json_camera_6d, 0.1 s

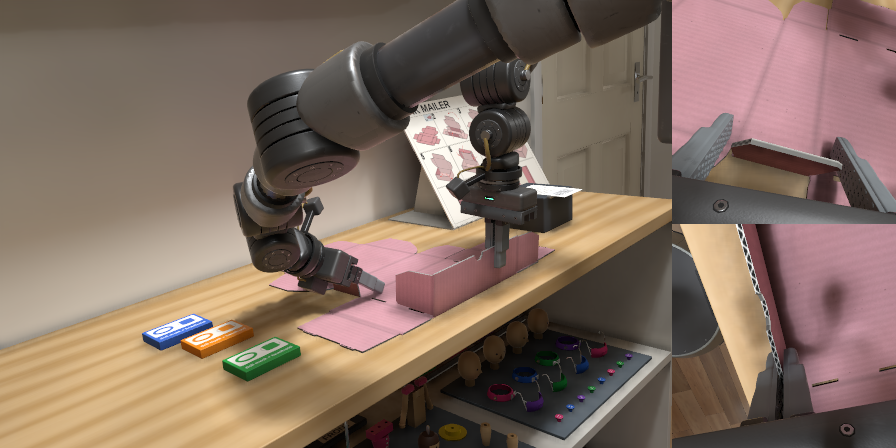R 261 57 1035, 5 96 29, -69 -18 70, 2. L 32 96 1075, 60 35 72, 73 11 -67, 88. Base. Camera 384, -9 -96 -25
{"right": {"position": [0.261, 0.057, 1.035], "rotation": [-0.723, 0.235, -0.650, -0.690, -0.179, 0.702], "gripper": 0.002}, "left": {"position": [0.032, 0.096, 1.075], "rotation": [0.314, -0.929, 0.195, 0.735, 0.108, -0.670], "gripper": 0.088}, "base": [0.000, 0.000, 0.000]}

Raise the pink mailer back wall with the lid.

{"right": {"position": [0.261, 0.062, 1.036], "rotation": [-0.722, 0.241, -0.649, -0.689, -0.170, 0.704], "gripper": 0.042}, "left": {"position": [0.032, 0.100, 1.077], "rotation": [0.314, -0.929, 0.196, 0.735, 0.106, -0.670], "gripper": 0.088}, "base": [0.000, 0.000, 0.000]}
